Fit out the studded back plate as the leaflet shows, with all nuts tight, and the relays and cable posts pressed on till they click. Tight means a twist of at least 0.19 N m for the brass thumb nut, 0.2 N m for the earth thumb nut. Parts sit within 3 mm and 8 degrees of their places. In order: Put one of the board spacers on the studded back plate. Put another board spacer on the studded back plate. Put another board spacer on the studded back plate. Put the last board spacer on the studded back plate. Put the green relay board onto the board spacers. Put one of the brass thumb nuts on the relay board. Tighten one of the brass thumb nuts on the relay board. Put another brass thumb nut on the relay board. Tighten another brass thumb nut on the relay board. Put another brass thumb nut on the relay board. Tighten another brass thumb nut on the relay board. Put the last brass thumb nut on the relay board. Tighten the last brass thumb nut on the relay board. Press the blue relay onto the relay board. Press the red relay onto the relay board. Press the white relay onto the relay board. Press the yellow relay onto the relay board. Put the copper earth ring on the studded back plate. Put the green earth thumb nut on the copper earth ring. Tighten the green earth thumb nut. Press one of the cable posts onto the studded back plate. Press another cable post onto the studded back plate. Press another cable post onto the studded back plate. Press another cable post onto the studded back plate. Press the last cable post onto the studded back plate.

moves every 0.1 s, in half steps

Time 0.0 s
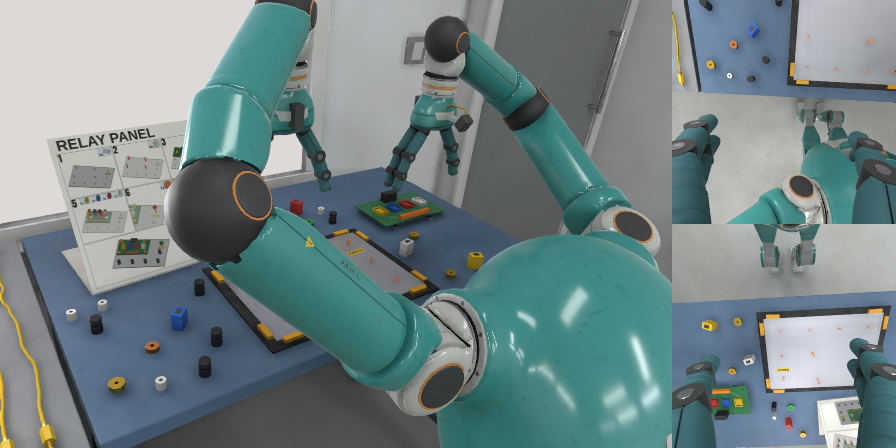C527 R548588480500600500419500442126t500425646i512574647m488574647e602564519 L488577425500600500581500559126t500575645i512426647m488426647e481552359

Rt500501500i500499500m500499500 Lt500499500i500501500m500501500
R504504505t500509500i500491500m500491500e512496503 L497504500500502500500t500491500i500509500m500509500
R512510513t500512500i500488500m500488500e530492507 L493510498501506502500t500488500i500512500m500512500
R522516523t500511500i500489500m500489500e548490511 L488516494501512502500t500489500i500511500m500511500
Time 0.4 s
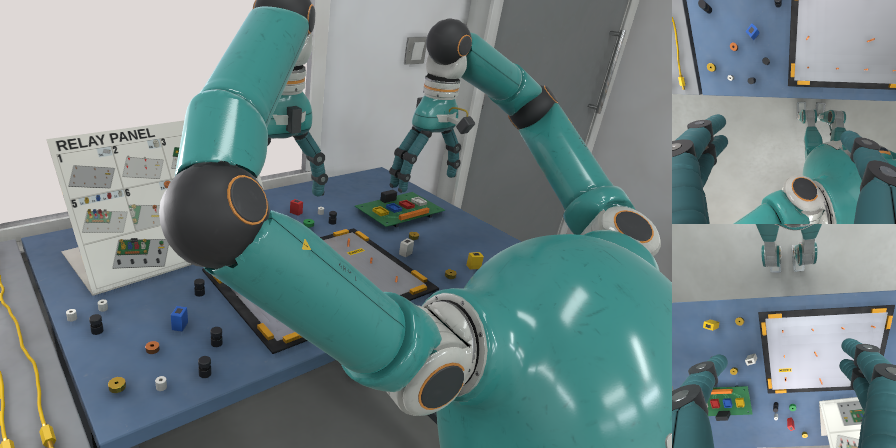C527 R549589481500600500419500441116t500433646i512566647m488566647e605563519 L487578424500600500582500557117t500568646i512434647m488434647e480553358

R530522530t500508499i500490499m500490499e562490513 L486522491500516500500t500491500i500511500m500511500
R538528537t500507500i500489500m500489500e575490513 L480530490500520500500t500493500i500511500m500511500
R544534545t500506500i500489500m500489500e582496513 L476536488500520500500t500494500i500511500m500511500
R547536549t500506500i500488500m500488500e581508514 L472540486500520500500t500494500i500511500m500511500
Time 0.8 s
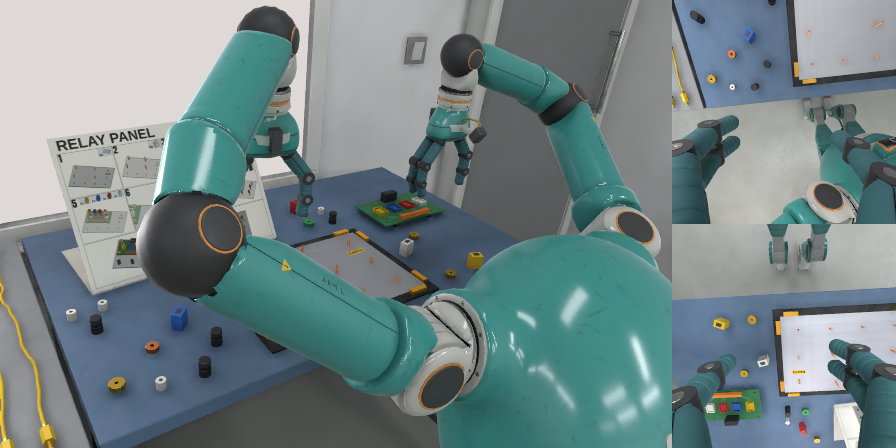C527 R557595489500600500419500441094t500442646i512553647m488553647e621561522 L483584422500600500589500545094t500558646i512447647m488447647e475560356

R547538549t500507500i500489500m500489500e573522517 L468542484498520501500t500494500i500511500m500511500
R547538549500500500500t500508500i500489500m500489500e568528517 L468544484498518501500t500493500i500511500m500511500
R549536548t500508500i500488500m500488500 L469544486500518500500t500492500i500511500m500511500
R549536548t500508500i500488500m500488500 L468544484500520500500t500491500i500512500m500512500
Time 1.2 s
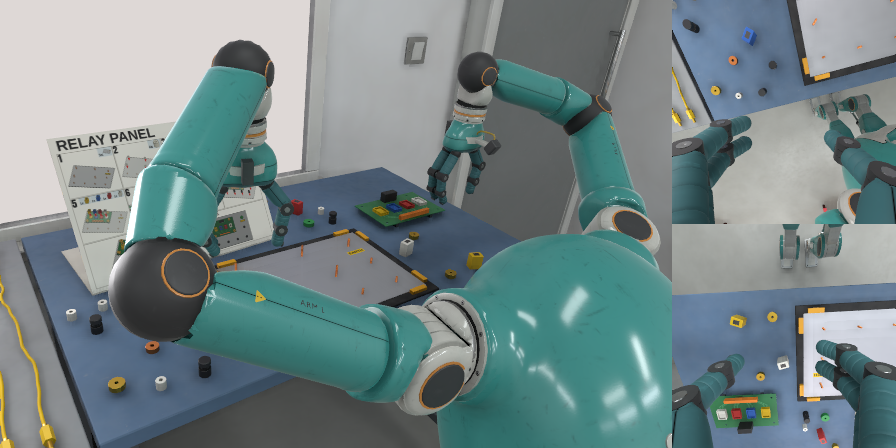C527 R570605502500600500419500441069t500452646i512538647m488538647e636567525 L475595418500600500596500529071t500549646i512461647m488461647e470570353

R547536549t500509500i500488500m500488500 L468544484500520500500t500491500i500512500m500512500
R537530539t500509500i500488500m500488500 L474536489500516500500t500491500i500512500m500512500
R522518523500500500500t500509500i500488500m500488500 L486522495498510501500t500491500i500513500m500513500
R511508512t500512500i500489500m500489500 L493512498t500489500i500512500m500512500
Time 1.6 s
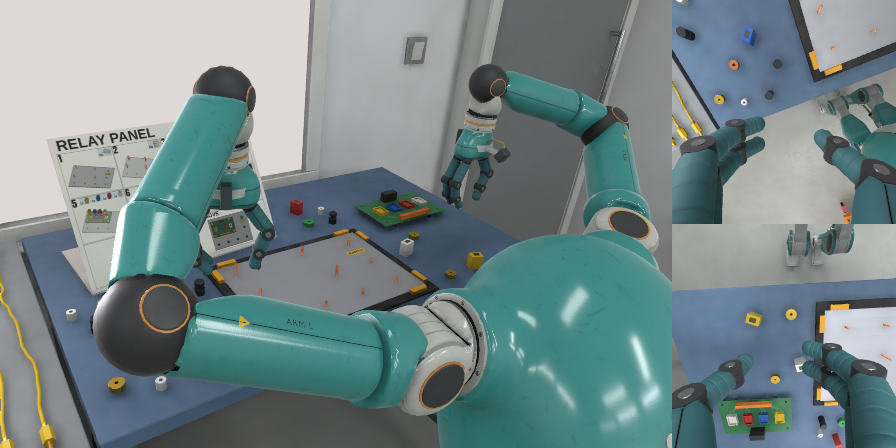C527 R576610509500600500419500441048t500461646i512526647m488526647e647572526 L471601416500600500598500520050t500539646i512473647m488473647e466578351

R510506510t500512500i500494500m500494500 L493510498500502500500t500488500i500506500m500506500
R510508510t500512500i500496500m500496500 L492508496500504500500t500487500i500505500m500505500
R510508510t500512500 L494508495500504500500t500487500
R510508510t500508498i500492498m500492498 L495508496500504500500t500495498i500506498m500506498e502508493
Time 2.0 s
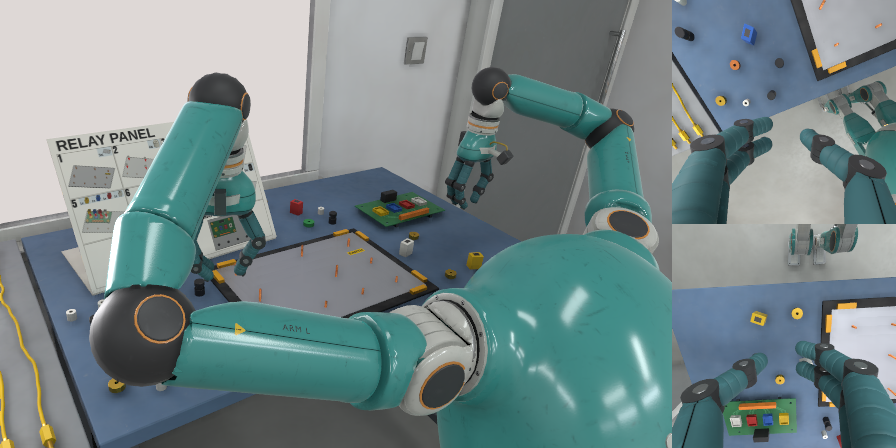C527 R579612511500600500419500441026t500476646i512519647m488519647e650574525 L469604415500600500599500517025t500523646i512481647m488481647e465580350

R510508510t500504500i500499500m500499500 L493508498500504500500t500488495i500511496m500511496e504502492
R510508510t500507498i500495499m500495499 L492510496500504500500t500497500i500499500m500499500
R512510513t500501501i500503501m500503501 L491512494500506500500i500497501m500497501
R525520526t500501500 L481524492500512500500
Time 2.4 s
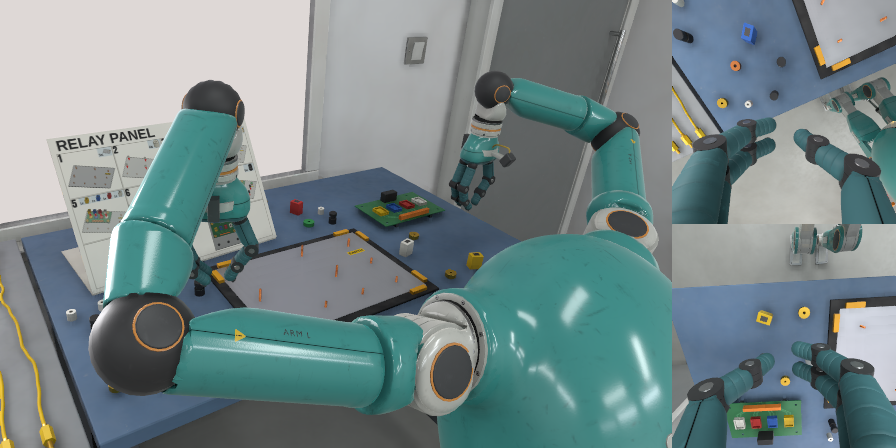C527 R582614514500600500419500441018t500481645i512516646m488516646e653575525 L467606414500600500599500513019t500519645i512483646m488483646e466582348

R540530543 L473538488500516500500
R547536549 L469546486500518500500
R546536548 L468546484500520500500
R541532541 L468544484500520500500e503528478
